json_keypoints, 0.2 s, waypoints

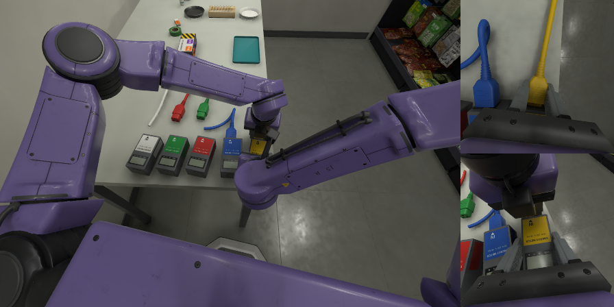R 411 -4 49, 72 0 -69, 1 -100 0, 59. L 505 5 27, 22 0 -97, 0 -100 0, 33. Camera 116 15 541, 50 11 -86, 22 -98 0
{"right": {"points": [324.8, -4.6, 132.0, 410.8, 35.5, 48.6, 411.5, -43.8, 48.9]}, "left": {"points": [477.9, 4.4, 144.4, 504.9, -21.7, 27.4, 504.7, 31.2, 27.6]}}

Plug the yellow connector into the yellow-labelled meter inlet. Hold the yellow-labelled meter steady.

{"right": {"points": [336.8, -4.5, 129.2, 424.8, 29.5, 47.4, 424.5, -39.7, 47.6]}, "left": {"points": [468.7, 3.3, 144.0, 488.2, -6.1, 25.5, 488.1, 14.2, 25.7]}}
